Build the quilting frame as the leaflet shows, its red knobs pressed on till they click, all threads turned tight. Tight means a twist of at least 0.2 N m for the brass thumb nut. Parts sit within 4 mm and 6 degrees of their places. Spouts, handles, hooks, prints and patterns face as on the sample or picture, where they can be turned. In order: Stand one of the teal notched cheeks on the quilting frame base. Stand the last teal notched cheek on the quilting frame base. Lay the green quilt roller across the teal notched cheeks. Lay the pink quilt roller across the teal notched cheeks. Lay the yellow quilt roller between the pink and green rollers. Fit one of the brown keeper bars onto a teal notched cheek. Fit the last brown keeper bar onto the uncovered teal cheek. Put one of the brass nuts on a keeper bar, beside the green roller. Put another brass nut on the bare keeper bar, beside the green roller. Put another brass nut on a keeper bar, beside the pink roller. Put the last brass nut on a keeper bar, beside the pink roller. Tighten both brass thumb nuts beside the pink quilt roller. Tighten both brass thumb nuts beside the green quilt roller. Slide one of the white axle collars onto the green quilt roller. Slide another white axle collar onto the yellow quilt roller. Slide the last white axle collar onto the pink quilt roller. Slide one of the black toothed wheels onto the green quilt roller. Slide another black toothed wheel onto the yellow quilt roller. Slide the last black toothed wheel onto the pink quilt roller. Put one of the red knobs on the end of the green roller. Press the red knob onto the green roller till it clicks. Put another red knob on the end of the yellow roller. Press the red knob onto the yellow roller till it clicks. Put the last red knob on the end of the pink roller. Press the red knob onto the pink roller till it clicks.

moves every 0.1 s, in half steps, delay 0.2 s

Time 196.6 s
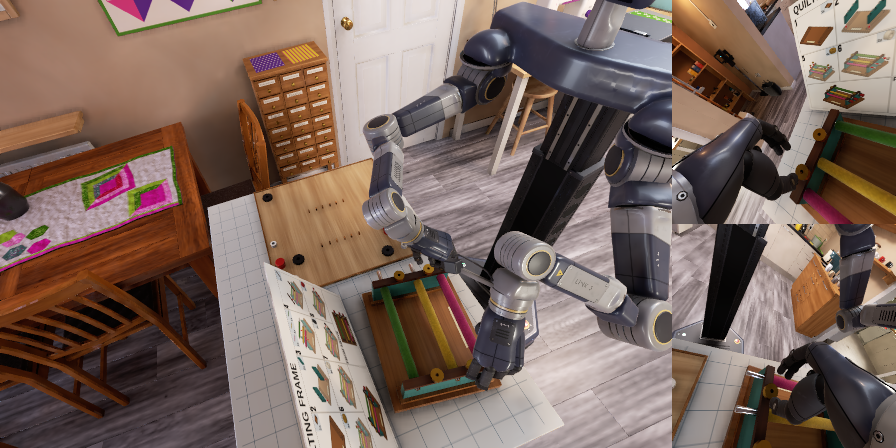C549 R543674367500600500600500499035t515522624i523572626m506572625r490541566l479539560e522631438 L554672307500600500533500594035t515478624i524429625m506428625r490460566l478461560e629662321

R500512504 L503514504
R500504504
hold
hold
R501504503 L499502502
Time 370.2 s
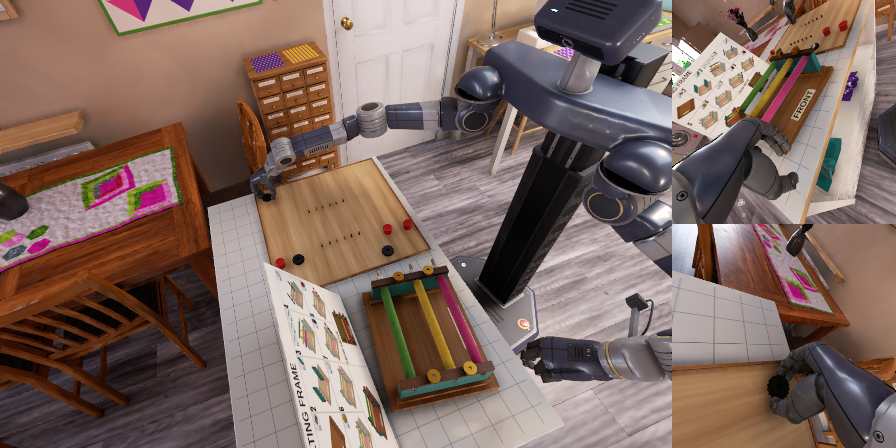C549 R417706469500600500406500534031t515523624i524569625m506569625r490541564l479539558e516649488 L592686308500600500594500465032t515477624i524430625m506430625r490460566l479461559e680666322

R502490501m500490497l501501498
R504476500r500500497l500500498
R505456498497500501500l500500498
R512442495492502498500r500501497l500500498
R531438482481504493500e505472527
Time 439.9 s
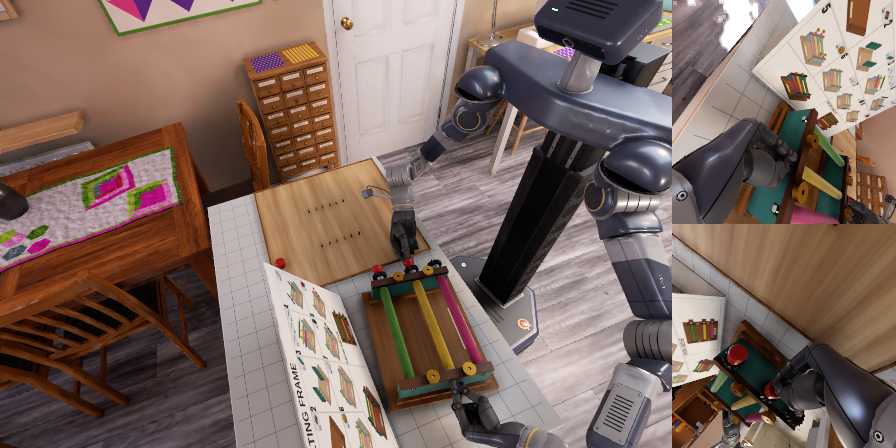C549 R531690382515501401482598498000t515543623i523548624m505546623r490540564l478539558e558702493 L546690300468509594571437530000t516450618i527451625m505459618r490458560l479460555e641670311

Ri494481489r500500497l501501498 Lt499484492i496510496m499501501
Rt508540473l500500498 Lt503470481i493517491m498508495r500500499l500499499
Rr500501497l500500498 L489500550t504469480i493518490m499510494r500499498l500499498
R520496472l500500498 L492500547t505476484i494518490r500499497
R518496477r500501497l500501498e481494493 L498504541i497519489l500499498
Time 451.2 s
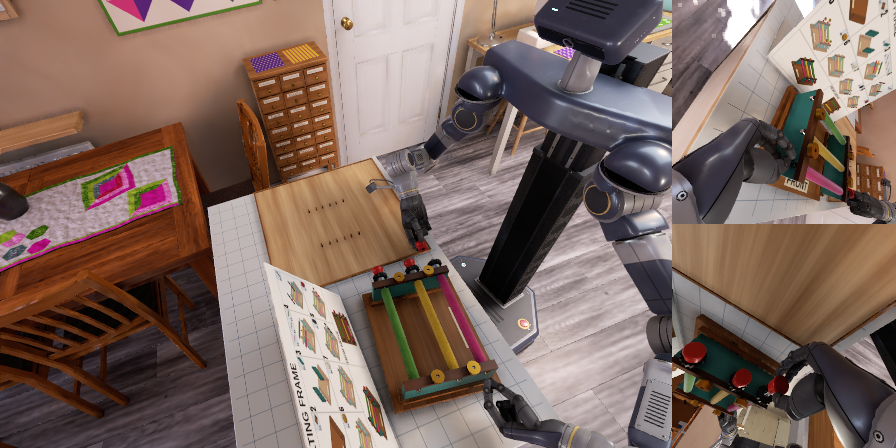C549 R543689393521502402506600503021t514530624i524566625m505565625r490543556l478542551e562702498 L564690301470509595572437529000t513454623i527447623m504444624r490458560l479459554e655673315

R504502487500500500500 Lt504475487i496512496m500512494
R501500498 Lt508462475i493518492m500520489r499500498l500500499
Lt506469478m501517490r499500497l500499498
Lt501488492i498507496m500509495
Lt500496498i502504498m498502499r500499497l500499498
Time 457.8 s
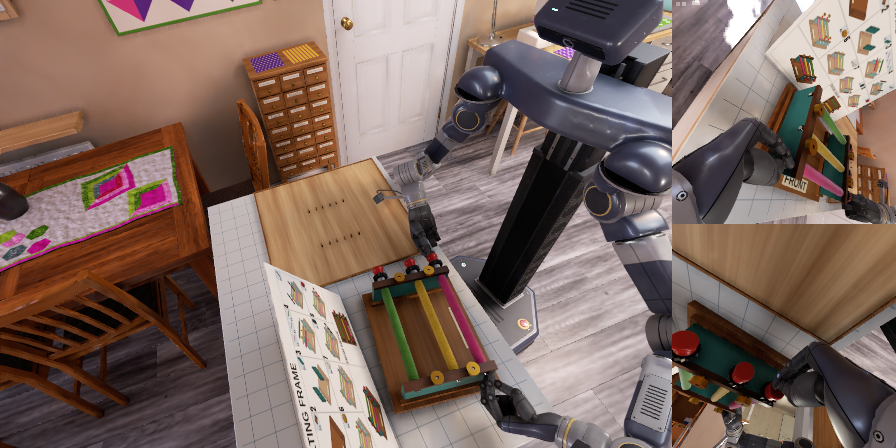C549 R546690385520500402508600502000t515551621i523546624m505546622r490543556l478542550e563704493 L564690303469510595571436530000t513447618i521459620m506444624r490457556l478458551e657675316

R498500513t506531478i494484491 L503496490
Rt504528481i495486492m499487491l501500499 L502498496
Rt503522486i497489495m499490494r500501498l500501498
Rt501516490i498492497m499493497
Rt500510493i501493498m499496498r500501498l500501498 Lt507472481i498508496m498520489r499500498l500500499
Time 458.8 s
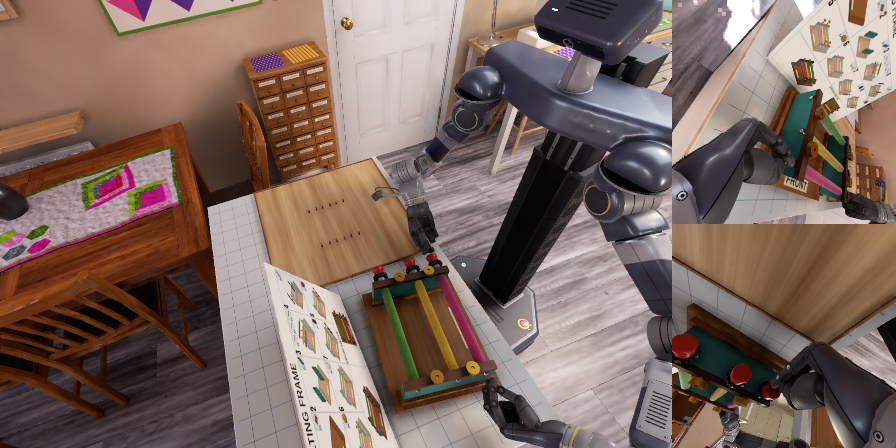C549 R546690388521500402508600502000t515551619i525547625m504548623r490544554l477542549e565704495 L565689300470509595572437529000t514447619i523456621m507443625r490457556l478458551e655673314

R494470539t500486501i499516499m502513500 L507466468i499487500m500490501l500500502
R496470531t501496500i498511498m502506499r500500502 L505468476t500506500i498496499m500497500l500500502
R497478521t501499501i498505498r500500502 L505478485t500501500
R499488511i498500498 L503486493m500500499l500500502
R500494504t501500501m501500500
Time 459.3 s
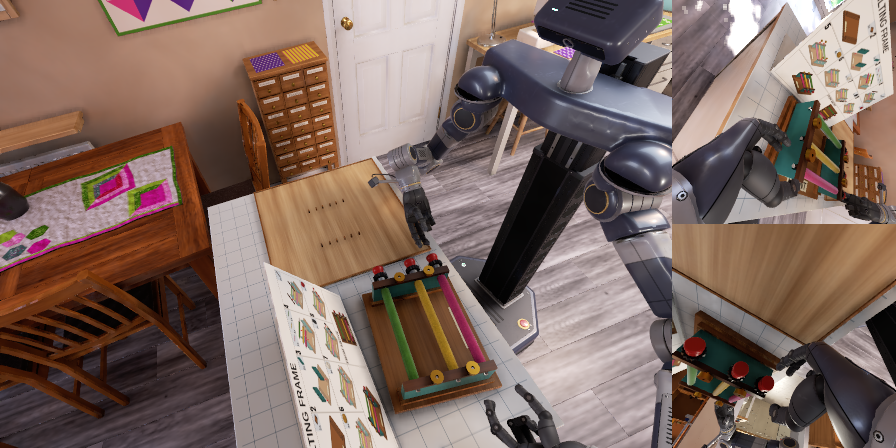C549 R544684397521500402508600502052t513513623i526580628m505580626r490540565l479539560e565703499 L566683291470509595572437529051t515487623i526421627m506420627r490460566l478460557e651667311

Lt500499501
Li499500499m500501499
Rt502501500i499499499 Lm500501500
hold
hold
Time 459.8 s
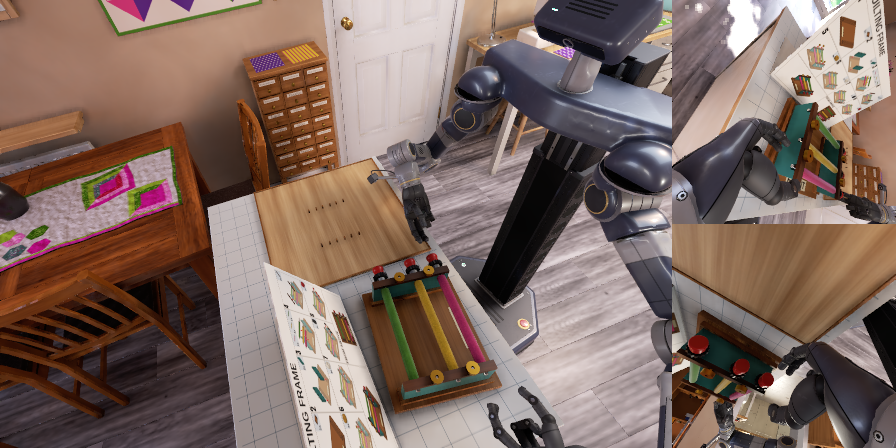C549 R544683398521500402508600502052t514513624i524580626m506580626r490540566l479539560e564702499 L567681290470509595572437529051t515486624i525421626m506420625r490460566l478460559e651666310

hold
hold
hold
hold
hold
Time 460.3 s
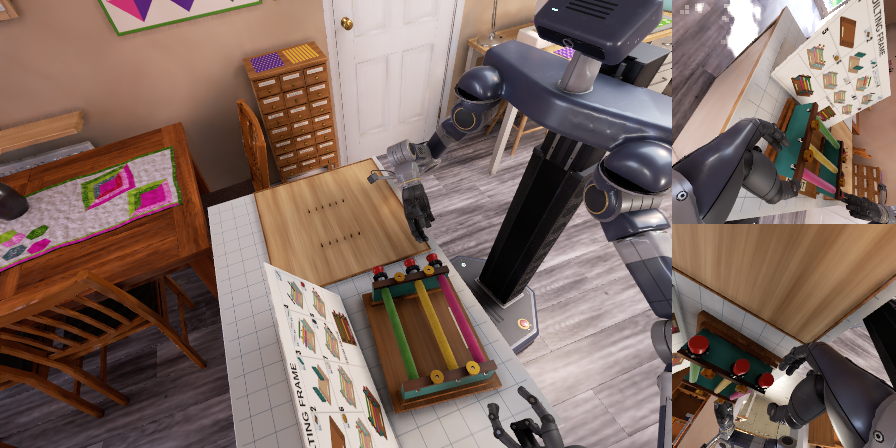C549 R544683398521500402508600502051t515514624i523579625m506580626r490540566l479539560e564702499 L567681290470509595572437529050t515486624i524421625m506421626r490460566l478460559e651666310

done
